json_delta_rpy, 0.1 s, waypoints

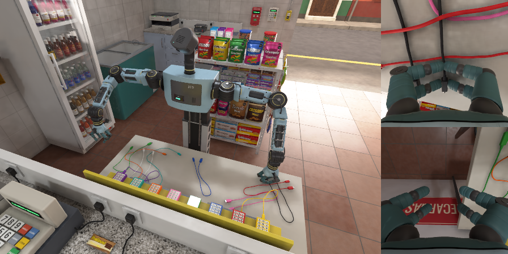R 368 -512 111, 8 -2 -100, -2 100 -2, 47, tips 19 -32 115, 19 32 115, -19 32 115, -19 -31 115. L 223 572 -9, 1 0 -100, 39 -92 0, 0, tips 19 5 108, 19 -7 108, -19 -11 107, -19 11 107. Base. Camera 1125 406 1013, -75 -28 -61, -35 94 0

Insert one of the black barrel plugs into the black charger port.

{"right": {"position": {"x": 0.5, "y": 0.4, "z": 0.2}, "rotation": {"roll": 0.0, "pitch": -0.2, "yaw": 0.8}, "thumb": {"thumb_x": 0.0, "thumb_y": -0.3, "thumb_z": 0.0}, "index": {"index_x": 0.0, "index_y": 0.2, "index_z": 0.0}, "middle": {"middle_x": 0.0, "middle_y": -0.5, "middle_z": -0.3}, "ring": {"ring_x": 0.0, "ring_y": 0.4, "ring_z": -0.3}}, "left": {"position": {"x": -0.1, "y": 1.1, "z": -1.8}, "rotation": {"roll": -0.2, "pitch": 0.5, "yaw": 0.5}, "grip": 0.01, "thumb": {"thumb_x": 0.0, "thumb_y": -15.2, "thumb_z": -14.4}, "index": {"index_x": 0.0, "index_y": 21.7, "index_z": -22.9}, "middle": {"middle_x": 0.0, "middle_y": 21.6, "middle_z": -21.7}, "ring": {"ring_x": 0.0, "ring_y": -21.1, "ring_z": -21.2}}, "base": {"forward": 0.0, "left": 0.2, "turn_left": 0.0}}
